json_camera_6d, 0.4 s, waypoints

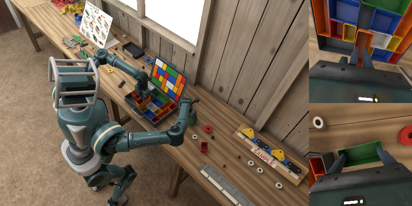R 231 92 1529, 19 44 88, 76 50 -42, 93. L -77 -25 1545, 0 64 77, 68 57 -47, 13. Base. Camera 1274, 1 -64 -77
{"right": {"position": [0.231, 0.092, 1.529], "rotation": [0.621, -0.745, 0.243, 0.760, 0.498, -0.418], "gripper": 0.093}, "left": {"position": [-0.077, -0.025, 1.545], "rotation": [0.734, -0.521, 0.435, 0.679, 0.567, -0.467], "gripper": 0.013}, "base": [0.000, 0.000, 0.000]}

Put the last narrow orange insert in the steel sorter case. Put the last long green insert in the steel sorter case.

{"right": {"position": [0.231, 0.092, 1.529], "rotation": [0.613, -0.749, 0.253, 0.769, 0.491, -0.410], "gripper": 0.096}, "left": {"position": [-0.078, -0.019, 1.560], "rotation": [0.732, -0.519, 0.441, 0.681, 0.566, -0.465], "gripper": 0.017}, "base": [0.000, 0.000, 0.000]}
